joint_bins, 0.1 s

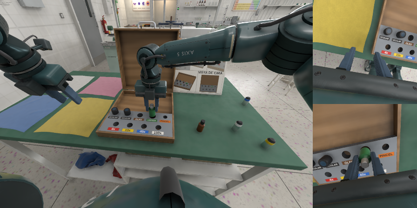R joints 116 1 -110 81 -60 77 -109, 440 60 881, 0 0 -100, 1 -100 0, 28. L joints 148 78 -118 129 -76 95 -131, 354 315 974, 30 1 -96, 0 -100 -1, 45. Torso joints 243. Base. Head 6 40. Camera 114 8 1181, 76 8 -64, 10 -100 0

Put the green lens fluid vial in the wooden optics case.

128 128 128 128 128 128 128 56 128 128 128 128 128 128 128 105 128 128 128 128 128 128
